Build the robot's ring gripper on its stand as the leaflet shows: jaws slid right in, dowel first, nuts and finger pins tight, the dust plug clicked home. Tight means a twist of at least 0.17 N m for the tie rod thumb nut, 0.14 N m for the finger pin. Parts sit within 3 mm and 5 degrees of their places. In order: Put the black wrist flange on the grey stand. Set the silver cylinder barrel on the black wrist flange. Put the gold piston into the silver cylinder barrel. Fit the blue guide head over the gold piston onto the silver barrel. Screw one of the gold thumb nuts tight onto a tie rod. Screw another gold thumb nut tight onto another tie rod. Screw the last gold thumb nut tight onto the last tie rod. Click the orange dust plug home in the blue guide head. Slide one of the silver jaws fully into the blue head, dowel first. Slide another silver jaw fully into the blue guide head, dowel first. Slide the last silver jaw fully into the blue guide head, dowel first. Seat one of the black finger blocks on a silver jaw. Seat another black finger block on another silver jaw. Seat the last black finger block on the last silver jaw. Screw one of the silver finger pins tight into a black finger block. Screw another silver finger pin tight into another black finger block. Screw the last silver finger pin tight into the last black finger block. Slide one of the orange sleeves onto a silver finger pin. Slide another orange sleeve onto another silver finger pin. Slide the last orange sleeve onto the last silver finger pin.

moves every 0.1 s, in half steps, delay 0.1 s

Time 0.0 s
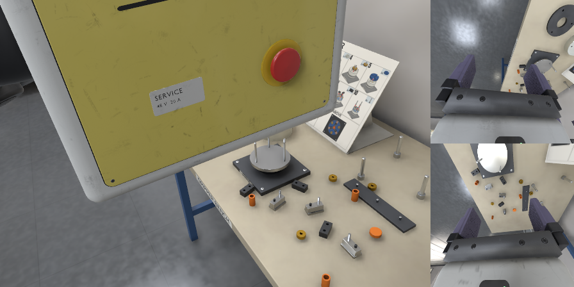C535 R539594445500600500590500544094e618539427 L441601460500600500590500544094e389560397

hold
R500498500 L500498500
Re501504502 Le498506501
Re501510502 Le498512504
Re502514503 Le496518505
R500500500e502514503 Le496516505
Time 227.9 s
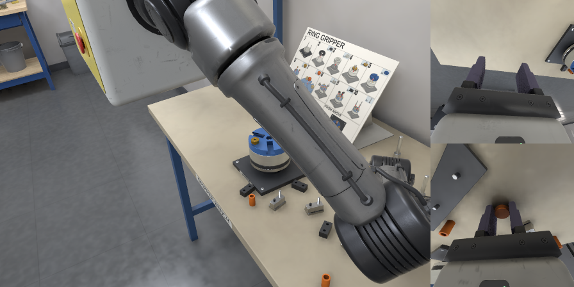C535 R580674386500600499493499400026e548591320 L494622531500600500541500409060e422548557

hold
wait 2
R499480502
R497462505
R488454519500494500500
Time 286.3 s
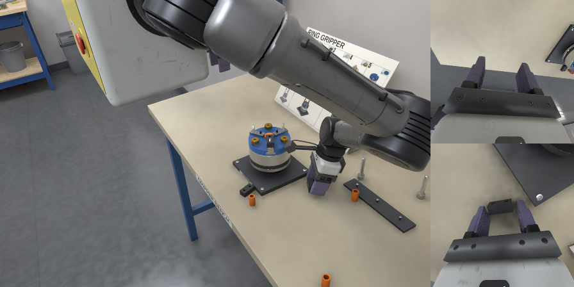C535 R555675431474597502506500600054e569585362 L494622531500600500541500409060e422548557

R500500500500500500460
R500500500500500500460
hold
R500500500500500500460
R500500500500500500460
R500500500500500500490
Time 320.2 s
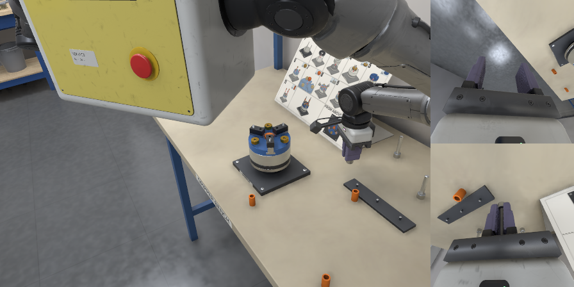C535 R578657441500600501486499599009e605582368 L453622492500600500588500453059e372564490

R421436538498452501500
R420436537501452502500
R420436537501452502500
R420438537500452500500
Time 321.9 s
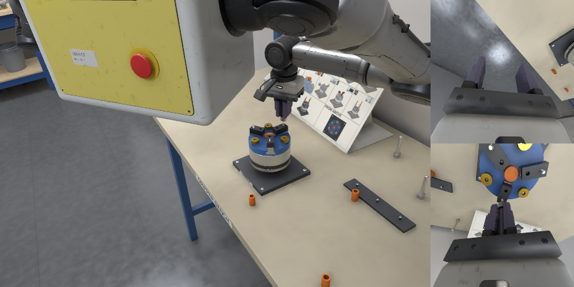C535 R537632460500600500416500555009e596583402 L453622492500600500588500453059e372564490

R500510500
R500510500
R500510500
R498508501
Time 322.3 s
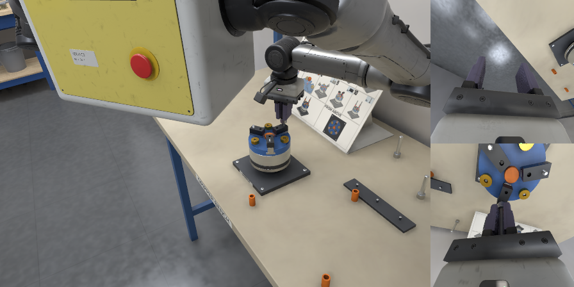C535 R537634460500600500416500555009e595583402 L453622492500600500588500453059e372564490

R498508501
R500508500
hold
R500502500
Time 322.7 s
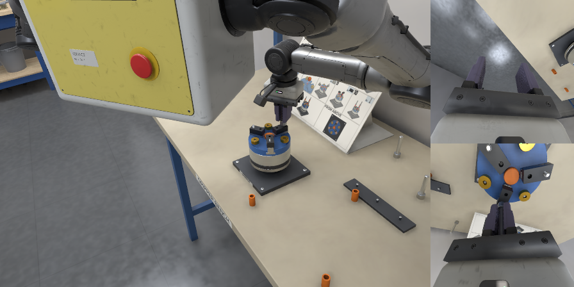C535 R537635460500600500416500555009e595584402 L453622492500600500588500453059e372564490

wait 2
R500502500500544500500
R500502500500586500500
R500502500500608500500
R500502500500610500500
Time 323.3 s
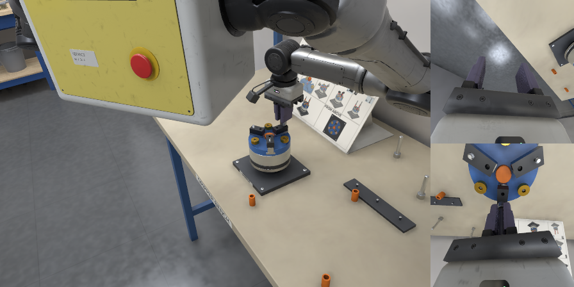C535 R537635460500600500443500582009e593587400 L453622492500600500588500453059e372564490

R500502500500610500500
R500502500500608500500
R500502500500608500500
R498502501500610500500
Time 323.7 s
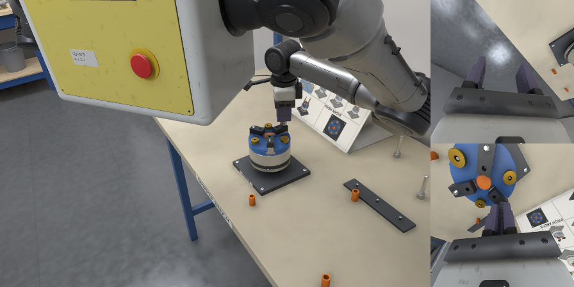C535 R537635460500600500517500598009e588594396 L453622492500600500588500453059e372564490

R498502501500610500500
R498502501500610500500
R500502500500610500500
R500502500500610500500
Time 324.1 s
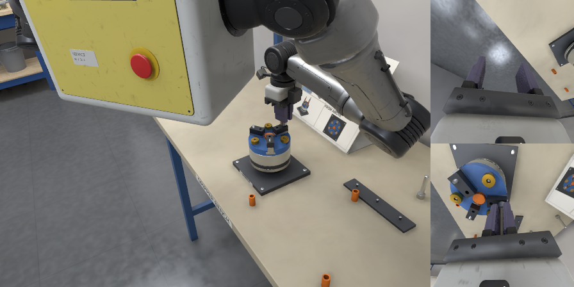C535 R537635460500600500582500557009e580602392 L453622492500600500588500453059e372564490

R500504500500610500500
R500504500500608500500e464524487
R500504500500608500500e486510494
R500504500500608500500e494504496
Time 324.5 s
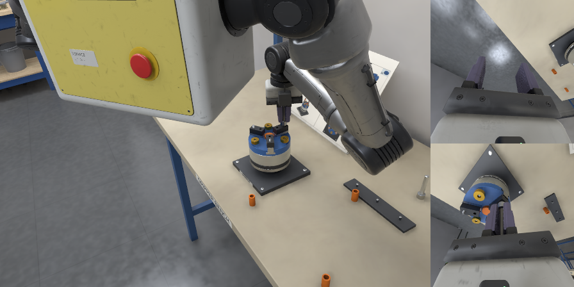C535 R537635460500600500598500483009e571608388 L453622492500600500588500453059e372564490

R500504500500610500500e497502499
R500504500500610500500e495504498
R500504500500608500500e489506497
R500504500500608500500
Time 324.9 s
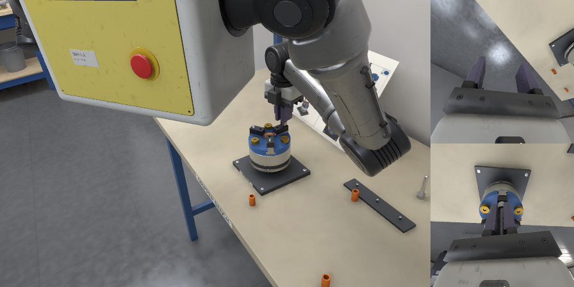C535 R537635460500600500557500418009e570609388 L453622492500600500588500453059e372564490

R500504500500608500500
R500504500499610498500e433530487
R500504500500610500500
R500504500500602500510
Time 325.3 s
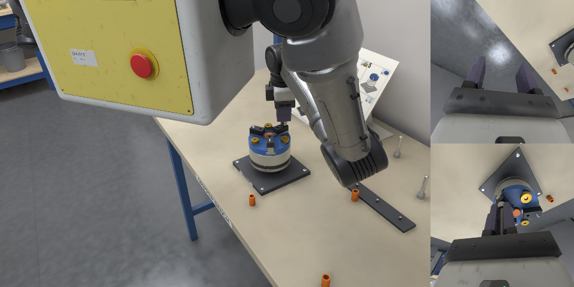C535 R537635460500600500483500401009e560614386 L453622492500600500588500453059e372564490

R499504498500566500500
R499504498498526501500
hold
R500500500500500500500
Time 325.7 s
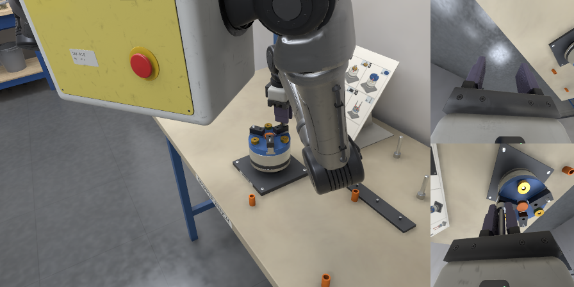C535 R538636460500600499446499416019e550617384 L453622492500600500588500453059e372564490

hold
R498500501
hold
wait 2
R500498500500454500500e540488504
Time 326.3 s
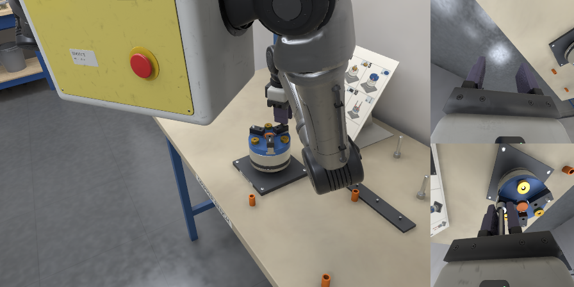C535 R537636460500600500446499416019e549617384 L453622492500600500588500453059e372564490

R500498500500408500500
R504498500500386500500
R502500499500386500500
R500500500500386500500e575464515
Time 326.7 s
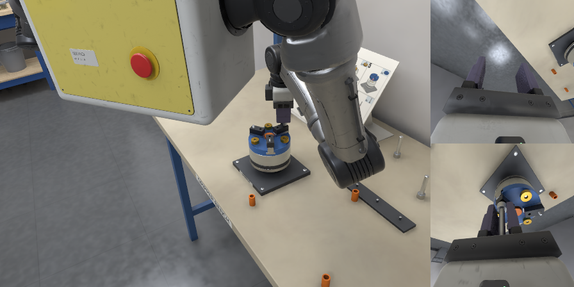C535 R537636460500600500495500400019e560614386 L453622492500600500588500453059e372564490

R503498501500386500500
R503498501499386503500
R500498500499386503500
R499500498500388500500
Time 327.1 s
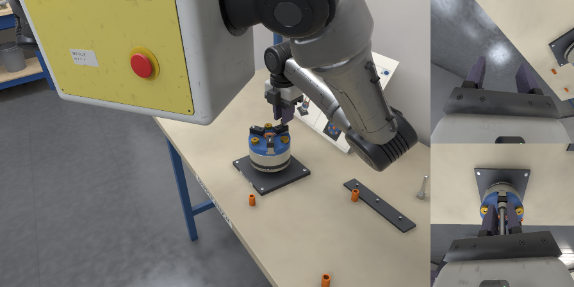C535 R538636460501600500570500428019e575606389 L453622492500600500588500453059e372564490

R500500500500388500500
R500500500500386500500
R501500502500386500500
R500500500498386501500
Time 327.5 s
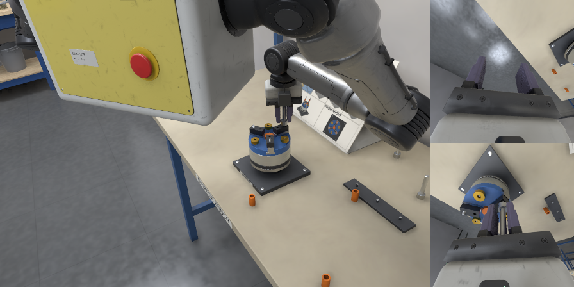C535 R537636460501600501600499502019e584598393 L453622492500600500588500453059e372564490

R500498500498388501500
R500498500500388500500
R500500500500386500500
R500500500500386500500
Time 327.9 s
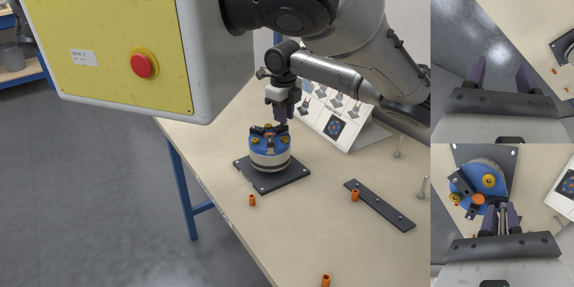C535 R537635460500600500567499574019e591590398 L453622492500600500588500453059e372564490

R500500500500386500500
R500500500500386500500
R500500500498386501500
R500500500498388501500
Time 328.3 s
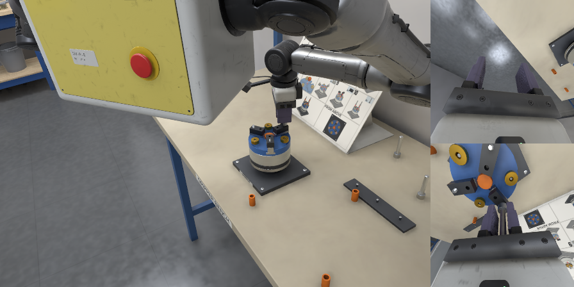C535 R537636460500600501491499600019e596582403 L453622492500600500588500453059e372564490

R500498500500388500500
R500498500500386500500
R500500500500386500500
R500500500500386500500
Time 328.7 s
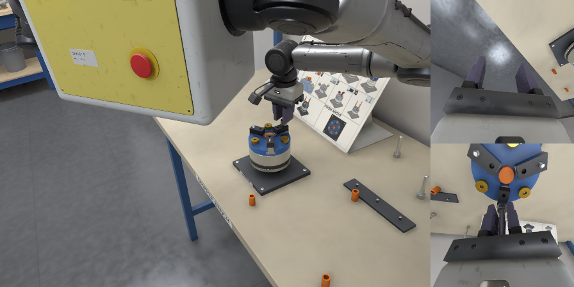C535 R537635460500600500422500562019e598575407 L453622492500600500588500453059e372564490

R500500500500386500500
R500500500498386501500
R500500500498394501481
R500500500500434500500
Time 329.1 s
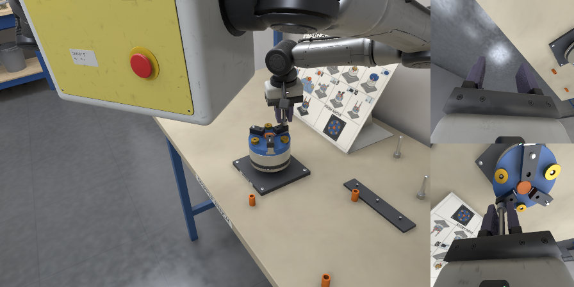C535 R537636460500600500401500485019e600568412 L453622492500600500588500453059e372564490

R500500500500476500500
hold
hold
hold
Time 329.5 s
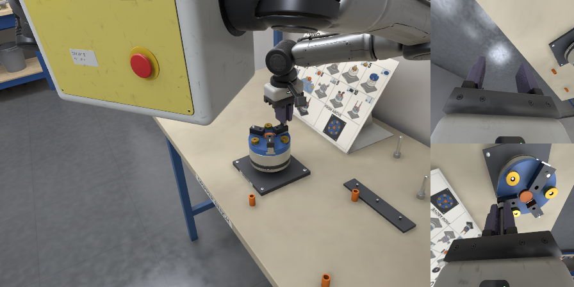C535 R537636460500600500410500457009e600565414 L453622492500600500588500453059e372564490

hold
R500498500500544500500
R500498500500586500500
R500500500500608500500
R498500501500610500500e495528482
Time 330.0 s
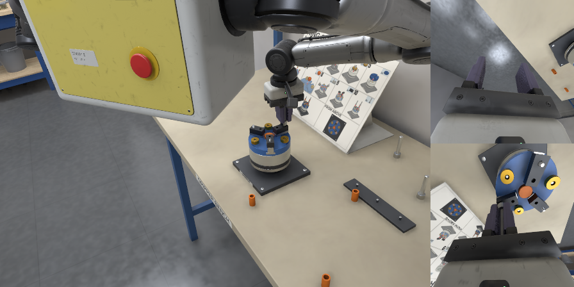C535 R537636460500600499401500485009e600568412 L453622492500600500588500453059e372564490

R500500500502610499500
R500498500502610499500
R500500500500610500500
R500500500500610500500
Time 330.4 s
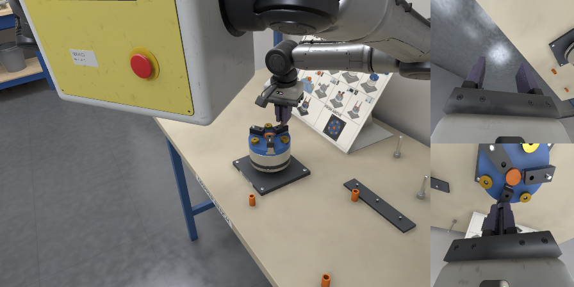C535 R537636460500600500420500560009e599574408 L453622492500600500588500453059e372564490

R500500500500612500500
R500500500500612500500
R500500500500610500500
R500500500500610500500
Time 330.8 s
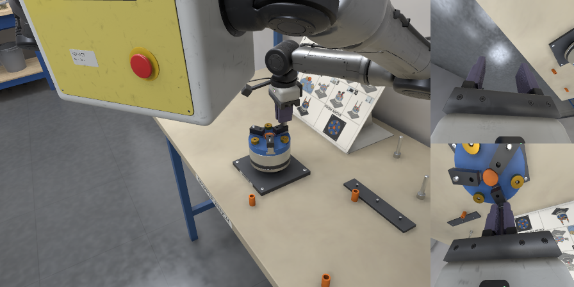C535 R537636460500600500487500599009e596581403 L453622492500600500588500453059e372564490

R500500500500610500500
R500500500500610500500
R500500500500610500500
R500500500500610500500
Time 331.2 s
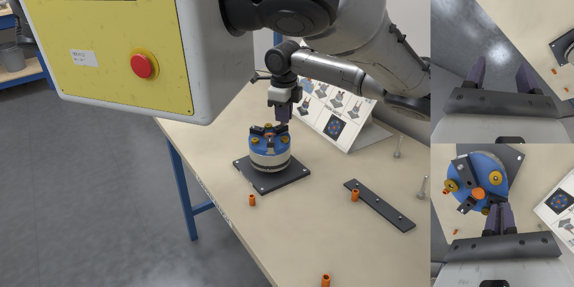C535 R537636460500600500562500579009e592589399 L453622492500600500588500453059e372564490

R500500500500612500500
R499500498500610500500
R499500498500610500500e468534481
R499500498500610500500
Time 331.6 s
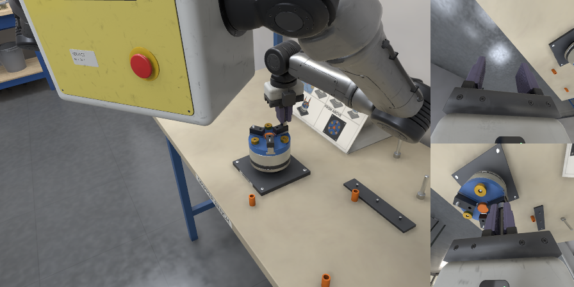C535 R538636460500600500599500511009e585597394 L453622492500600500588500453059e372564490

R500500500500610500500
R500500500500610500500
R500500500500610500500
R500500500500610500500
